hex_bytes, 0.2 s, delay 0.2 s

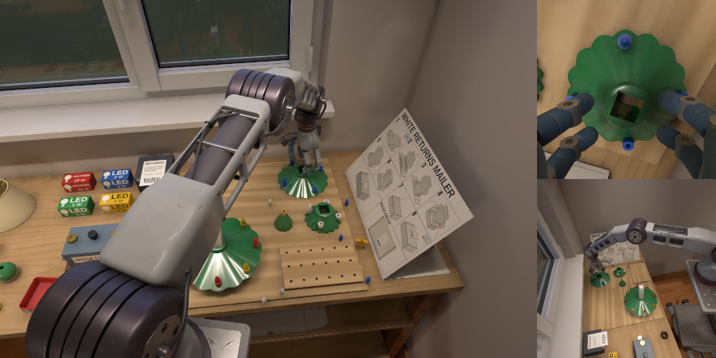R 100 816 846, -1 100 -1, -47 0 88, 59, tips 19 -37 147, 18 37 147, -18 37 146, -18 -37 147. Base. Camera 908, -1 73 69, 100 2 0

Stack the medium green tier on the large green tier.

7F88028328017F4800880800800800800800800800800800800800800800800800
